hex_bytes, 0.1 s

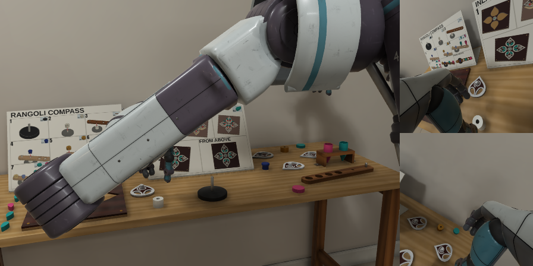R 490 208 1488, 0 100 0, -21 0 98, 66, tips 22 15 153, 34 102 155, 9 101 155. L -141 405 1091, 1 100 0, 77 -1 -63, 59, tips 22 -18 153, 34 -97 155, 9 -98 154. Base. Camera 514, -1 25 97, 100 2 0

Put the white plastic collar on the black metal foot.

80080080080080080078B8007F08008008008008008008007E380C8A87F58037918198008008008007FB7F3800800800800800800
